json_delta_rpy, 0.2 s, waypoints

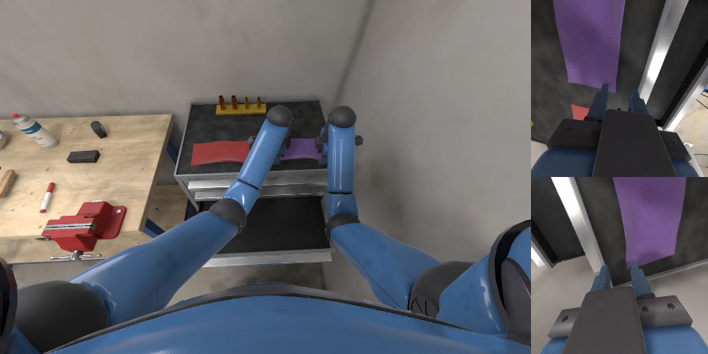R 601 -249 1022, 17 0 -99, 98 -3 17, 38. L 610 -68 1021, 17 0 -99, -99 2 -17, 38. Base. Camera 102 -4 1657, 54 -3 -84, -5 -100 0

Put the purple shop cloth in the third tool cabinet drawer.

{"right": {"position": {"x": 8.6, "y": -2.4, "z": 0.6}, "rotation": {"roll": -0.4, "pitch": 1.4, "yaw": -0.3}}, "left": {"position": {"x": 4.0, "y": -0.7, "z": 0.2}, "rotation": {"roll": -0.2, "pitch": 1.5, "yaw": -0.2}}, "base": {"forward": -0.2, "left": 0.0, "turn_left": 0.0}}
